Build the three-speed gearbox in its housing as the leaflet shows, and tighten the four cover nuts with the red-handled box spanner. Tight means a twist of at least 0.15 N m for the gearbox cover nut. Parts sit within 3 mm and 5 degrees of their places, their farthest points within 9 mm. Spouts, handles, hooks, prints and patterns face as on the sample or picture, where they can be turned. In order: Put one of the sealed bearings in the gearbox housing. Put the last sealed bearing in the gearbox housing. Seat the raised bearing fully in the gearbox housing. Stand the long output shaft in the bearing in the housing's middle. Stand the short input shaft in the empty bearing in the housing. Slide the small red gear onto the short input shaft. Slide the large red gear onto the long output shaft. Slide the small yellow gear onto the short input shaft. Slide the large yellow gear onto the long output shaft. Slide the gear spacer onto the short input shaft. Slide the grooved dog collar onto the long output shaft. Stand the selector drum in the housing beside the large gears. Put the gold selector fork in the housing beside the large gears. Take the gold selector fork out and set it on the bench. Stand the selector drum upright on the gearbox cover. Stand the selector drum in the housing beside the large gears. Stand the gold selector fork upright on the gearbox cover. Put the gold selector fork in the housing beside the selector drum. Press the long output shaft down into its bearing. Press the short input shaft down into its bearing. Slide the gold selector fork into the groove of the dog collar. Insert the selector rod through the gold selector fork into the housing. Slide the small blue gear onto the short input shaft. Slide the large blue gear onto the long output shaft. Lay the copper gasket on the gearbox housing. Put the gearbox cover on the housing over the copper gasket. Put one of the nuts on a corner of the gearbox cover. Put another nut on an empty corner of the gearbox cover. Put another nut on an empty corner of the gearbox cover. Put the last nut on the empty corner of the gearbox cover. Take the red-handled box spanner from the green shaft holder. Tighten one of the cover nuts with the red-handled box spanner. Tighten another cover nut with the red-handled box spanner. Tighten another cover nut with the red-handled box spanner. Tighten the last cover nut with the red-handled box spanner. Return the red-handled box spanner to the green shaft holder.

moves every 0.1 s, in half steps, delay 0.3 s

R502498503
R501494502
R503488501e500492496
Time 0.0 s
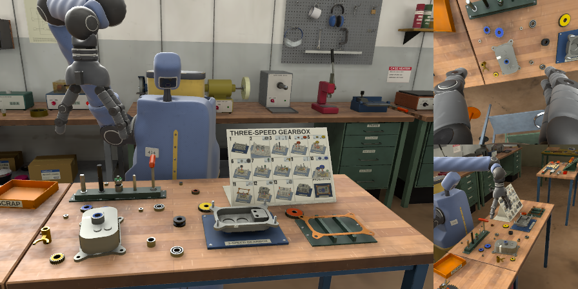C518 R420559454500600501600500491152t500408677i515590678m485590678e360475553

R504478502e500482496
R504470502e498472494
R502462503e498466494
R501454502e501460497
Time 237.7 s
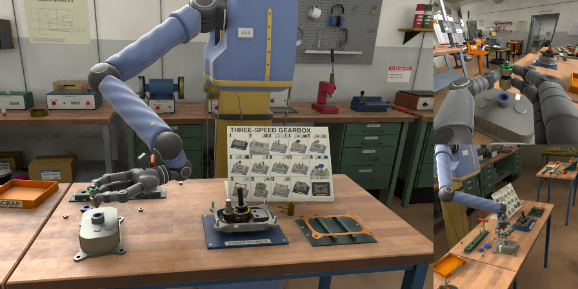C518 R423605449421506439439502579019t500479676i515521678m485521678e397536555

hold
hold
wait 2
R504494502
R506494501
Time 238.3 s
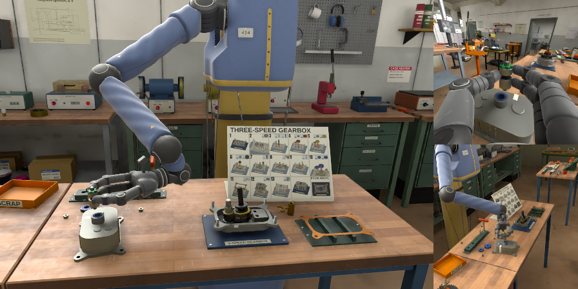C518 R422606449421504439439500580019t500479676i515521678m485521678e398537554

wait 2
R502496503
R504498502
R507502500
R510504501
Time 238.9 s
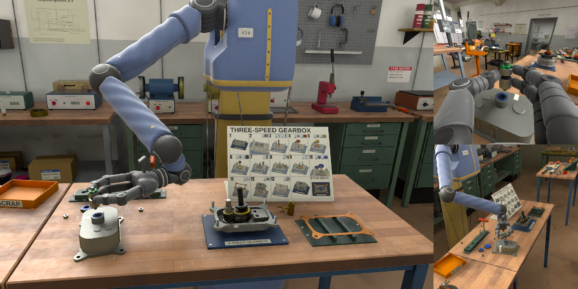C518 R422606449421504439439500580019t500479676i515521678m485521678e399537554

R510504501
R509504499
R504504500
R502506503t500516494i500484494m500485494
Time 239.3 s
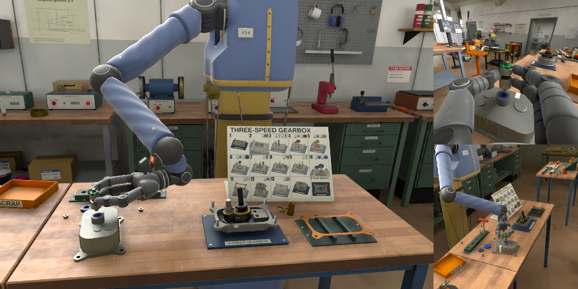C518 R423607448421504439439500580019t500479676i515521678m485521678e400537554

R502508503
R502508503
R501506502
R502506503
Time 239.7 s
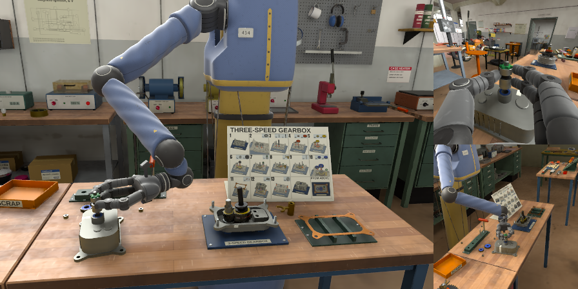C518 R424609448421504439439500580019t500479676i515520678m485521677e401538553

R504506502
R504506502
R504506502
R502508503
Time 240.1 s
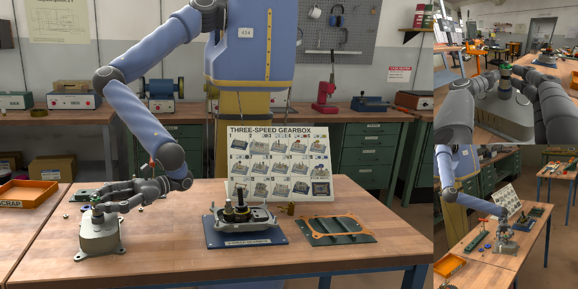C518 R424612448421504439439500580019t500479676i515520678m485521677e402538552

R502494503
hold
hold
hold
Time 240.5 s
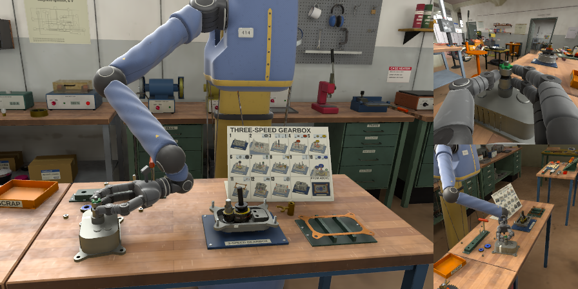C518 R424613448421504439439500580019t500479676i515520677m485520677e403539551

hold
hold
Rt500511496i500490497m500490497
Rt500503499i500498499m500498499
Rt500499500i500501500m500501500
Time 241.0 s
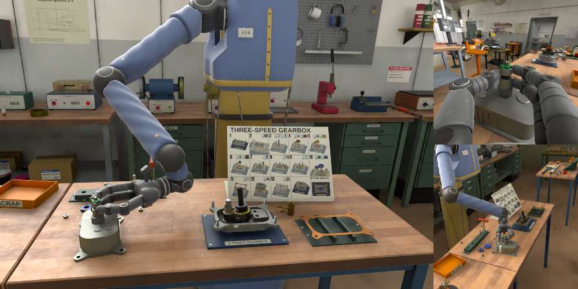C518 R424612448421504439439500580019t500479676i515520677m485520677e403539552

Rt500498500i500502500m500502500
Rt500497500i500503500m500503500
Rt500495500i500505500m500505500
Rt500489500i500511500m500510500
Rt500491500
R509496506
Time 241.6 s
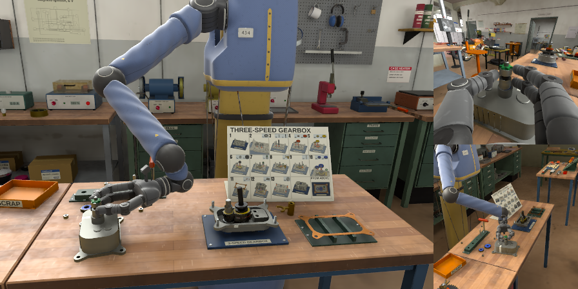C518 R424612448421504439439500580026t500475676i515523678m485523678e403539552

R516492514
R526486521503500498500
R531478525506500494500m500501500
R530460524508500490500
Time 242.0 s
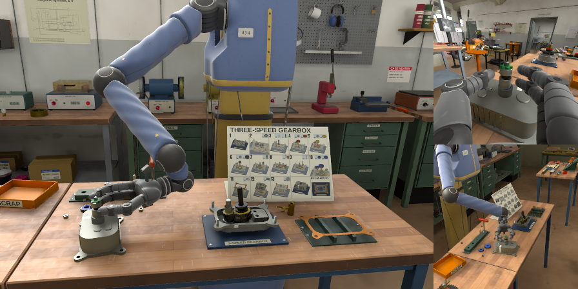C518 R425612449421504439439500580045t500466676i515533678m485532678e403539552

R525442520510500486500
R516426514511500484500
R509420506511500484500
R502426503512498485500
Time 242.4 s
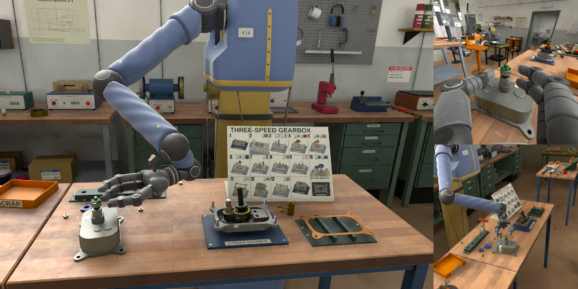C518 R430606453421512440440499580045t500465676i515534678m485533678e399542558

R504442502510498486500
R501464502
hold
hold
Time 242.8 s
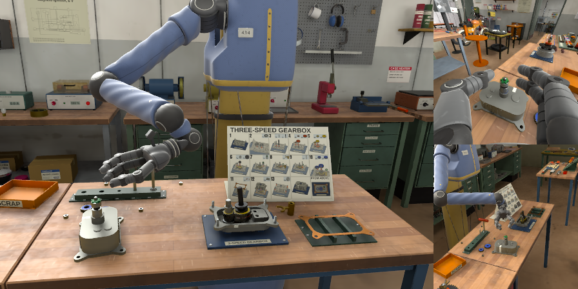C518 R432592454424528442439500579046t500465676i515534678m485533678e392545568

R504498502500500500500
hold
R502496503
Rt500499500
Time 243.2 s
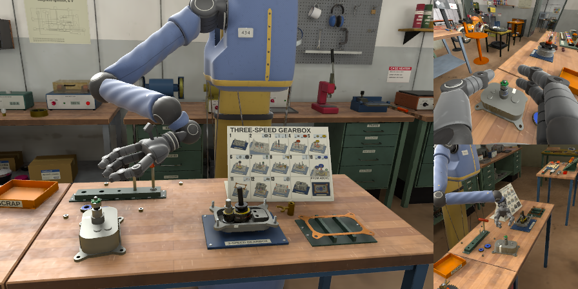C518 R432589454424530442439500579046t500465676i515534678m485533678e391546571

Rt500491503i500508503m500508503
Rt500473506i500523505m500523505
Rt500455503i500542503m500542503
Rt500454497i500543498m500543498
Ri500530496m500530496
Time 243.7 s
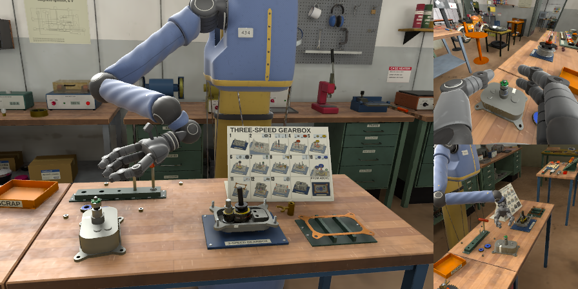C518 R432589454424531442439500579049t500463677i515535679m485535678e391547571

Ri500519496m500519496
Rt500494498m500510498
hold
R502496503499500498500t500503500i500497500m500496500
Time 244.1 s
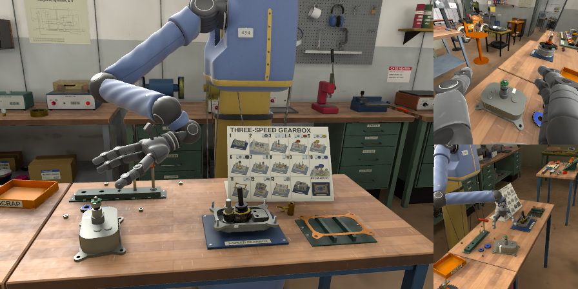C518 R432589454424531442439500579145t500414679i515581680m485580680e391547571

R504492500492500488500t500512500i500488500m500488500
R506488494483500473500t500512500
R505484490477502460500t500510499i500490499m500490499
R507482488473504451500t500507499i500490499m500490499
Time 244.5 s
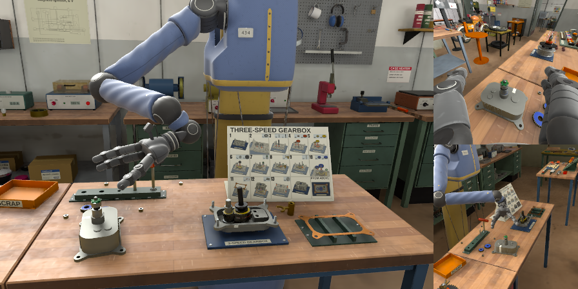C518 R432589454425531442439501579152t500409677i515589679m485589678e391547571

R507482488472508446500t500506500i500490500m500489500
R507484488476510444500t500506500i500489500m500488500
R508486490479512445500t500507500i500488500m500488500
R507484493480516446500t500507500i500489500m500488500
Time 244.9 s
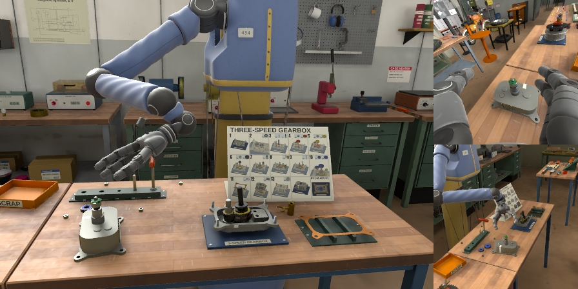C518 R433587451433540438445529578128t500423677i515574678m485574678e386542573

R507486493482518450500t500508500i500489500m500488500
R506490494487518454500t500508500i500488500m500488500
R504490495487520458500t500509500i500488499m500488496
R504494495491522463500t500509500i500488494m500488491
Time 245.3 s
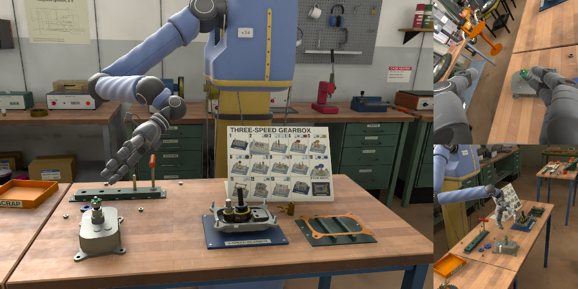C518 R434585449446555436472560575106t500431677i515560678m485559678e386551583

R502492496492522465500t500509500i500488487m500487484
R502496499493524467500t500509500i500488484m500488486
R501494497494526468500t500511496i500489488m500489491e597558502
R501494497495528470500t500512490i500490494m500491497
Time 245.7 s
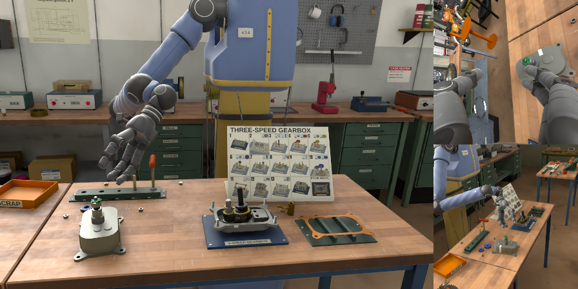C518 R434585447457566439506570572081t500442677i515546677m485544674e405574592

R499494498495534467500t500512485i500492498m500496499e601540487
R496494498497540462500t500512486m500496500
R496494498498544461500t500510491
R496492498499548462500t500508496m500498500
